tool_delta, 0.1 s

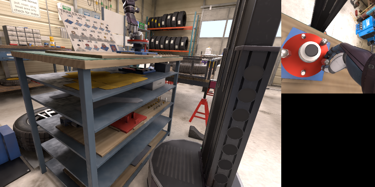R -62 -91 886, -21 93 30, 53 37 -76, 24, tips 13 21 105, 20 58 105, 5 57 106, -8 33 55, -18 33 50. Base. Camera 891, 2 30 95, 100 -5 0

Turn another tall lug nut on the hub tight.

R501500501500475439496t500502499i499499500m500499499r500500500l500500500 B500500500
